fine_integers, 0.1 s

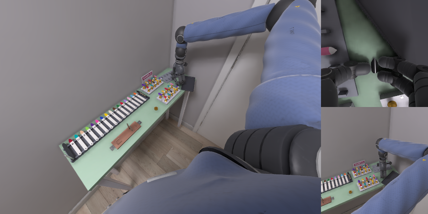R 750 -478 2, 0 0 -100, -99 -11 0, 12, tips 0 -18 159, 15 16 160, -15 17 160. Base. Camera 126 -40 574, 58 -27 -77, -42 -91 0
75031,-47789,218,-23382,20974,-46,1224,0,-1830,15850,1517,1626,16004,-1517,1662,15990,0,0,0

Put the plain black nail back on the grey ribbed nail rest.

74998,-47799,132,-23375,20971,-45,374,0,-1330,15850,1517,1176,16004,-1517,1162,15990,10,8,1
